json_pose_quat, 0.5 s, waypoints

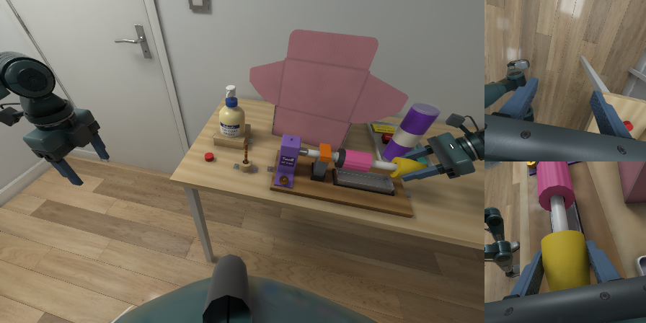R 488 -474 105, 21 68 -70, 96 -29 0, 57. L 461 329 180, 0 0 -100, 96 -28 -1, 74. Base. Head -3 44. Camera 111 -4 521, 71 -3 -70, -5 -100 0
{"right": {"position": [0.488, -0.474, 0.105], "rotation": [0.230, -0.740, -0.550, -0.311], "gripper": 0.057}, "left": {"position": [0.461, 0.329, 0.180], "rotation": [0.002, -0.801, -0.599, 0.001], "gripper": 0.074}, "base": [0.000, 0.000, 0.000], "head": [-0.049, 0.773]}

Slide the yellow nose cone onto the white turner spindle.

{"right": {"position": [0.502, -0.433, 0.104], "rotation": [0.231, -0.740, -0.550, -0.312], "gripper": 0.050}, "left": {"position": [0.461, 0.330, 0.179]}}
